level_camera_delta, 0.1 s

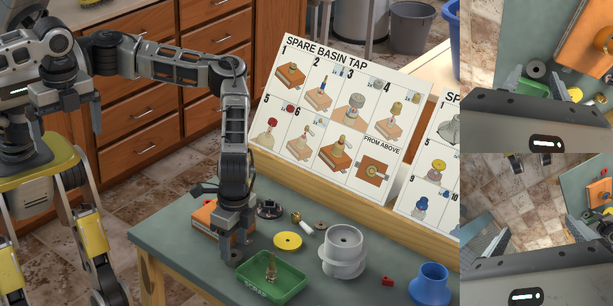R -314 711 1146, 0 100 0, 82 0 57, 110. L 7 1009 1168, 0 100 0, 55 0 84, 56. Base. Camera 1052, 0 55 84, 100 0 0

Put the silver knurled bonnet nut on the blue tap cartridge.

R500500500 L500507500
